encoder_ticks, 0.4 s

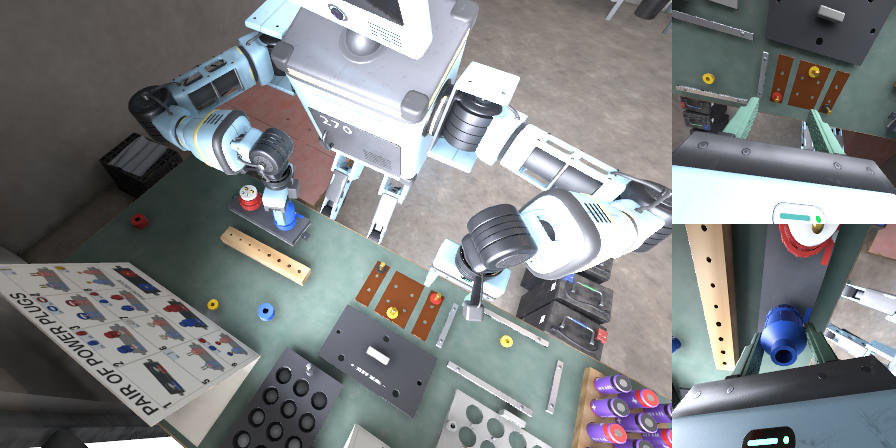R joints 106 26 -84 127 85 -95 165, 345 -64 78, -1 1 -100, -91 -41 0, 56. L joints 124 78 -84 126 -79 100 -131, 377 360 174, -1 -1 -100, 1 -100 1, 68. Torso joints 420. Base. Camera 686 270 754, -47 -25 -85, -51 86 3
3258,2347,1087,3488,3012,963,3930,56,3461,2931,1088,3478,1146,3188,563,68,420,0,0,2048

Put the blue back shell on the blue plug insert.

3258,2345,1087,3483,3017,960,3929,71,3461,2931,1088,3478,1146,3188,563,68,420,0,0,2048
